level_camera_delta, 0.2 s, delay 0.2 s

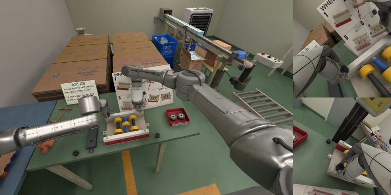R -41 578 501, 0 100 0, 2 0 -100, 9, tips 16 33 134, 17 69 135, 7 48 76, -11 44 67. L -246 579 455, 0 100 0, 13 0 -99, 9, tips 16 -33 134, 17 -69 135, 7 -47 75, -11 -43 67. Base. Camera 665, 0 69 72, 100 0 0

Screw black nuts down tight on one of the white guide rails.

R500500500501540500491t505541480i507458478m500500495r500501496 L501500500500541500491t504460481i508540479m500500495r500499495 B500500500
